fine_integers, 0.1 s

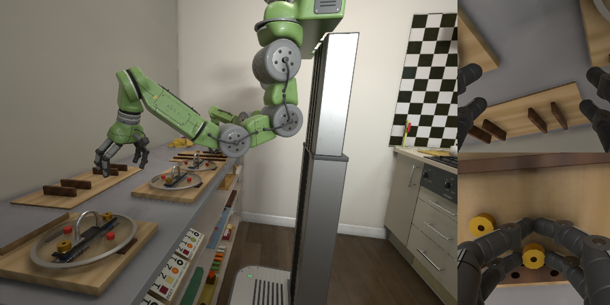R 454 -485 33, 1 0 -100, 100 7 1, 0, tips 19 -6 146, 18 7 146, -18 17 146, -18 -18 146. L 519 335 151, 32 -13 -94, 39 92 0, 96, tips 18 56 146, 18 -56 146, -18 -55 147, -18 56 147. Base. Camera 71 898 344, 20 -96 -22, -98 -21 3
45408,-48460,3288,21426,22911,80,0,1868,-591,14610,1842,717,14577,-1842,1720,14624,-1842,-1842,14600,51854,33540,15055,5504,27403,-965,9557,1815,5604,14628,1842,-5553,14646,-1842,-5541,14657,-1842,5560,14669,0,0,0

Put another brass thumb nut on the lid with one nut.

45314,-46340,5233,20362,23907,59,18,1868,-370,14517,1842,380,14423,-1842,1323,14515,-1842,-1445,14496,51834,33571,15058,5502,27404,-984,9576,1816,5571,14625,1842,-5575,14640,-1842,-5577,14653,-1842,5543,14659,-1,-1,0
